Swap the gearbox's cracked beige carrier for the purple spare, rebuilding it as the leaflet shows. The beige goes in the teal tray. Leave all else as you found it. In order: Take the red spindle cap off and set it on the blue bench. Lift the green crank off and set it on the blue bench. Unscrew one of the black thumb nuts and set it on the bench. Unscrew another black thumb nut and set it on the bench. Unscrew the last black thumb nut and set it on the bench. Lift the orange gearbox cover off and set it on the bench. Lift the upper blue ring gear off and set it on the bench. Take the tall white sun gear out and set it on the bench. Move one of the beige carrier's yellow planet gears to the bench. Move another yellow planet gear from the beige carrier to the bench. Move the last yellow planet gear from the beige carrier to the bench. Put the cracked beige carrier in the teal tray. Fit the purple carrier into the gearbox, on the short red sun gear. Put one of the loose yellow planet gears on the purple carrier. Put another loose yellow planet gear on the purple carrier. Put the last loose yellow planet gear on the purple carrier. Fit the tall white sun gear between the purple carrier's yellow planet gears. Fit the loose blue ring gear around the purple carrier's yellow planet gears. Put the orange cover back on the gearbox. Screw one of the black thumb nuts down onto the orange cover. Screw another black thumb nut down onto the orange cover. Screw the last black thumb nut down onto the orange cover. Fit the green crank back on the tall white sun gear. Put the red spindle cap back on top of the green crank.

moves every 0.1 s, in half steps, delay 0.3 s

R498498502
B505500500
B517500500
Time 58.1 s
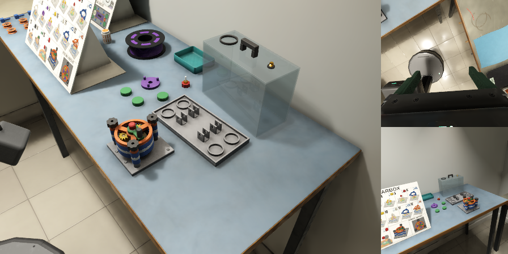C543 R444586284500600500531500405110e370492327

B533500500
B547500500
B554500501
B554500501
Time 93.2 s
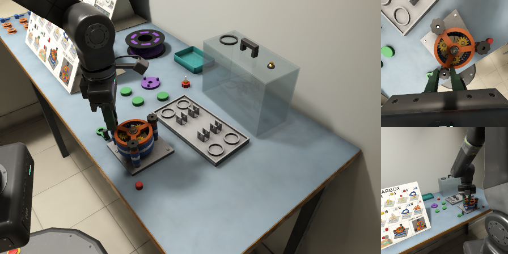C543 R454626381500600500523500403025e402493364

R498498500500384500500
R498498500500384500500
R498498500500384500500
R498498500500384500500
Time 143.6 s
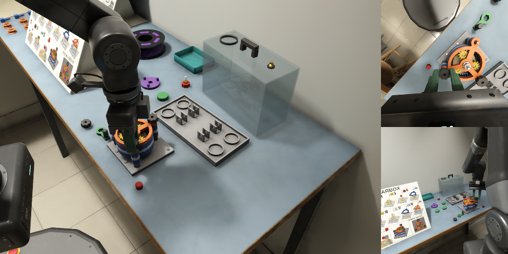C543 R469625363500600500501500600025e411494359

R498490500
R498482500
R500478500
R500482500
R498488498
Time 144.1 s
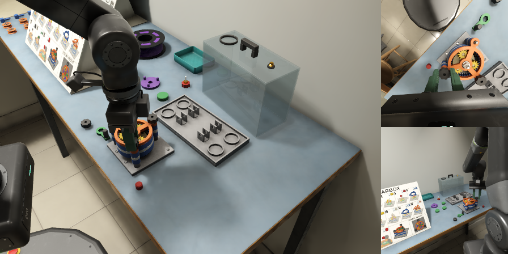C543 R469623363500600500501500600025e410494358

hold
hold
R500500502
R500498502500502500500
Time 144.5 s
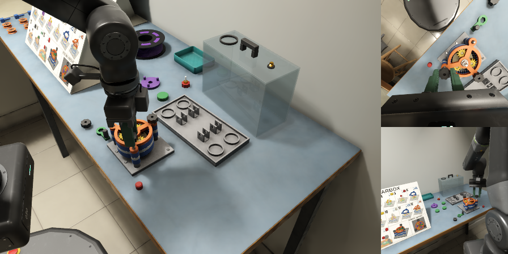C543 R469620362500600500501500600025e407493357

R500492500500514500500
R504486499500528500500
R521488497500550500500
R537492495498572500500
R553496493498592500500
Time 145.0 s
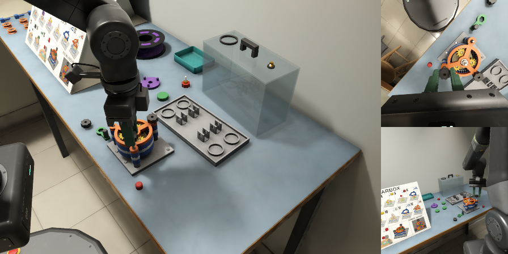C543 R469619363500600500506500600025e406493357

R564498492500604500500
R569500493500608498500
R567500492500610500500
R565500492500610500500
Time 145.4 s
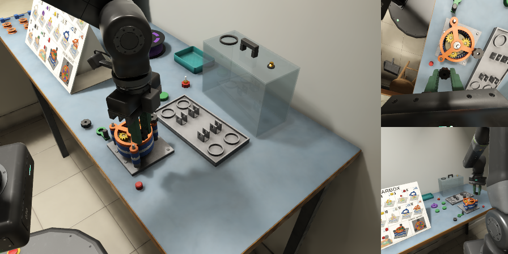C543 R477617362500600500553501585025e411494357

R565504492500610500500
R562514492498610498500
R553526493498610498500
R541546495500610498500
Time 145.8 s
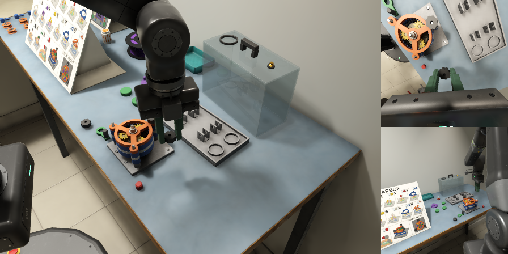C543 R492618360499600500598501520025e422499358

R529566496500604500500
R516574498500588500500
R506570499500570498500
R498556500500550498500
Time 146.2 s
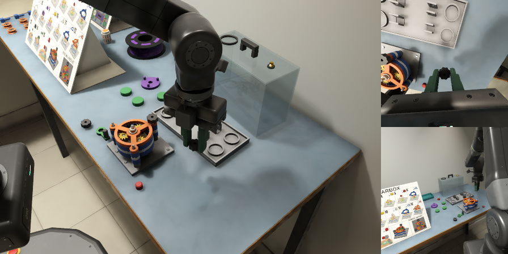C543 R503624359500600500582500442025e433505359

R496540500500532500500
R498528502500516500500
R498518502
R498508500
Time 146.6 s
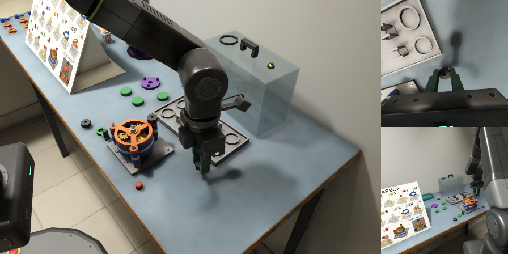C543 R506639358500600500540500408025e443512361

hold
hold
R498500500500500500510
hold
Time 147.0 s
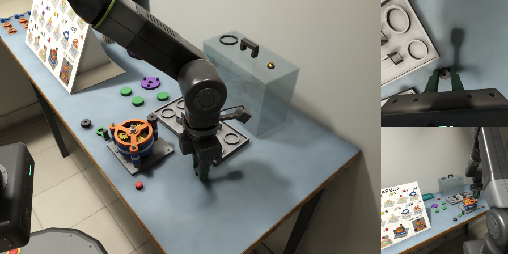C543 R506643358500600500534500406025e446514362

hold
hold
hold
hold
hold
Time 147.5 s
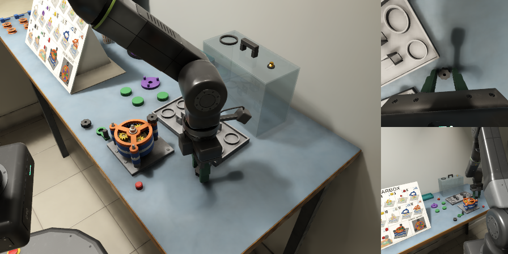C543 R506643358500600500533500406035e446514362

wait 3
R498486500
R498470500
R498444502
R496424503500506500500
R487412510500528500500
R478416517500552500500
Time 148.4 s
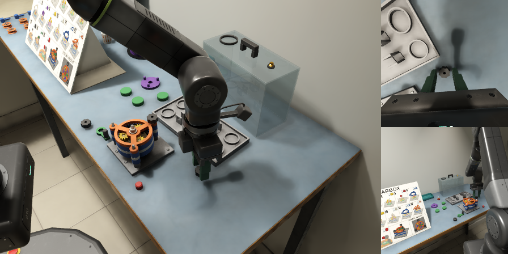C543 R506640358500600500534500406035e444512361

R468436526500578500500
R462460533500598500500
R457482539500608500500
R457494539500612500500
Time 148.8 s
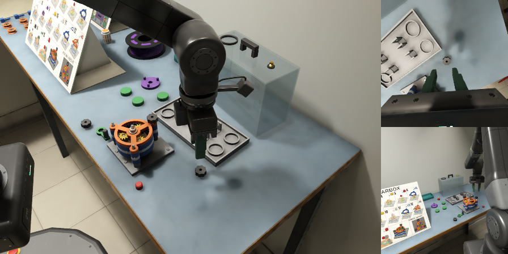C543 R504623360500600500514500401035e433505360

R457498539500612500500
R457498537502612500500
R457498537502610500500
R457498537500610500500
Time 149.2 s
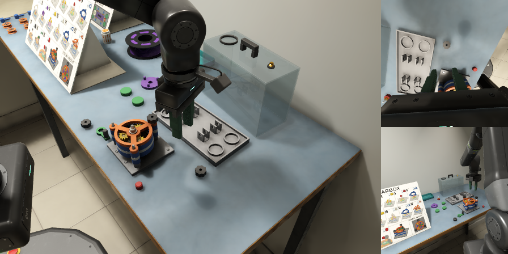C543 R495618368500600500442500419035e424500362

R457500539500612500500
R457500537500608500500
R462500532500594500500
R471500525500576500500
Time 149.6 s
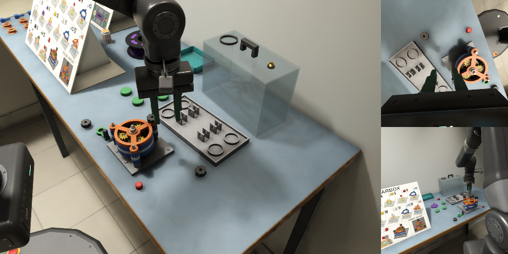C543 R486618376500600500401500487035e418498364

R482506516502550500500
R491512507502524500500
R496510501500508500500
hold
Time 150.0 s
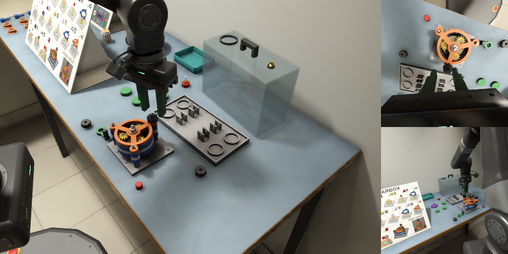C543 R479618383500600499416500554035e413496366

hold
hold
R498510498
R498524498
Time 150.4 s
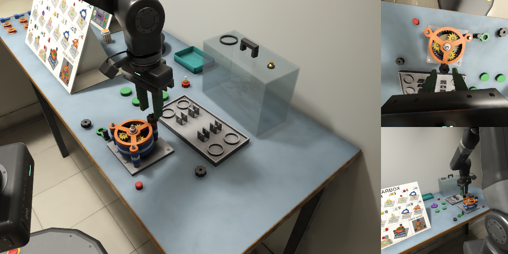C543 R478620385500600500422500563035e414497367

R498528500
R498524500
R498514498
hold
hold
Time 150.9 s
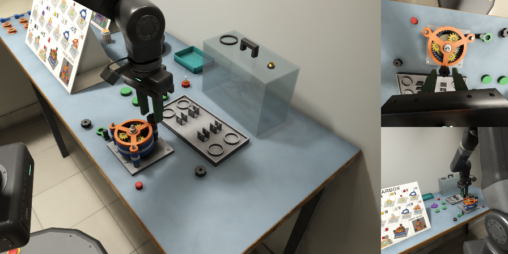C543 R478624385500600500422500563035e416498368

R498498500500502500465
hold
hold
hold
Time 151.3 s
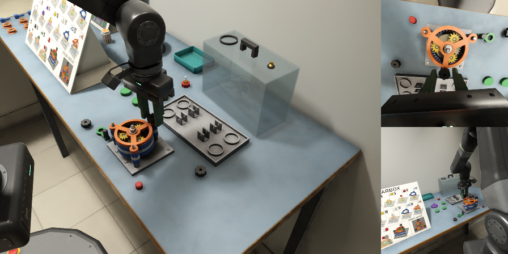C543 R478626384500600500422500563035e417499369

hold
hold
hold
hold
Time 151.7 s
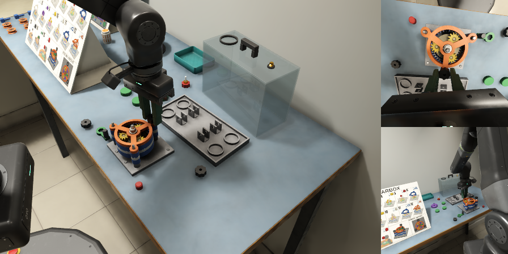C543 R478626384500600500423500563025e417499369

R498500500500470500500
R498500500500436500500
R498500500500408500500
R498500500500390500500
R498500500500382500500
R498500500500382500500
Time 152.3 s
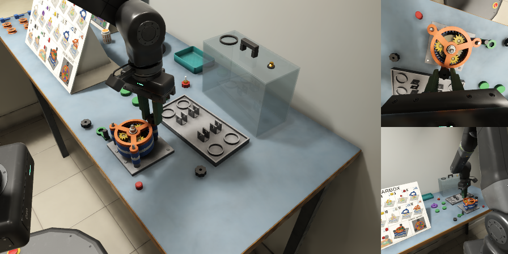C543 R478626384500600500411500545025e417499369

R498500500500380500500
R498500500500380500500
R498500500500380500500
R498500500500380500500
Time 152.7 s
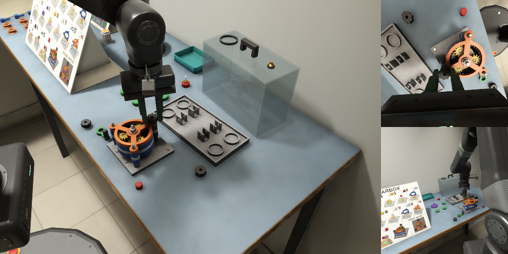C543 R478626384500600500407500464025e417499369

R498500500500380500500
R498500500500380500500
R498500500500382500500
R498500500500382500500
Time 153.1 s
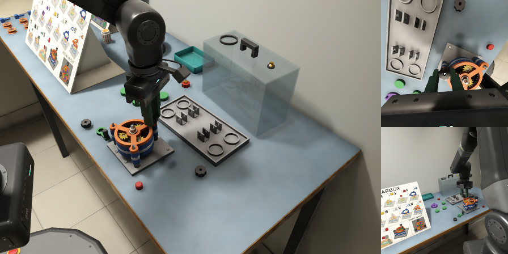C543 R478626384500600500470500405025e417499369

R498500500500380500500
R498500500500380502500
R498500500500380502500
R498500498500380500500
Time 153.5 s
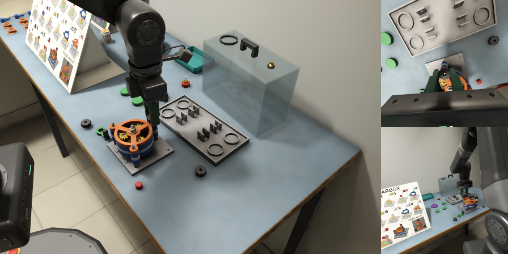C543 R478626385500600500554500416025e417499369

R498500498500380500500
R498500498500380500500
R498500498500380500500
R498500498500382500500
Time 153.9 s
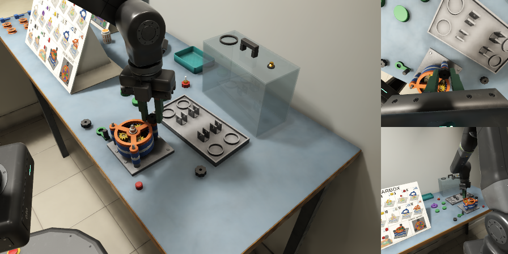C543 R478626385500600500599500489025e417499369

R498500498500382500500
R498500500500384500500
R498500500500404500500
R498500500498430500510
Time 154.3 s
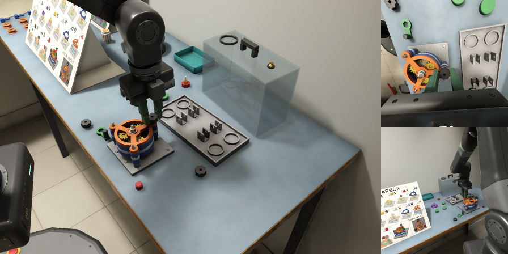C543 R478626385500600500571500570025e417498369

R500500500498462500507
hold
hold
hold
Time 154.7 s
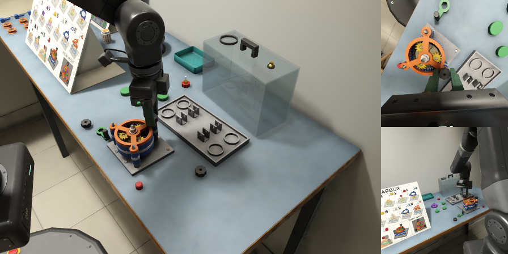C543 R477626384500600500509500600025e417498369

R498498498
R498498498500504500500
R498498498500528500500
R498500500500558500500
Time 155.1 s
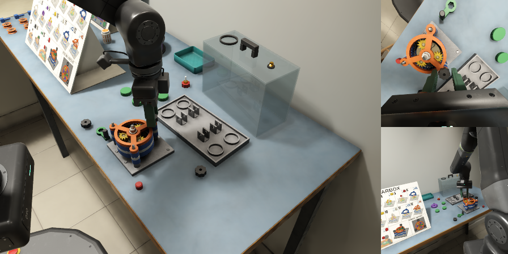C543 R478626385500600500504500600032e417499369

R498500500500586500500
R498498500500604500500
R498498498500614500500
R498498498500616500500
